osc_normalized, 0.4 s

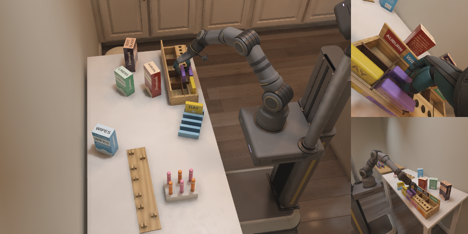R 405 -384 95, 1 0 -100, 100 0 1, 25, tips 13 20 104, 18 57 106, 3 58 105. Base. Camera 639 998 1373, -9 -64 -76, -99 14 1

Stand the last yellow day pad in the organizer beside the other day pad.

[-0.004, 0.067, 0.192, -0.001, 0.001, 0.083, 0.12, 0.000, -0.002, 0.002, 0.000, 0.012, 0.000, 0.000, 0.006, 0.000, 0.000, 0.000, 0.000]
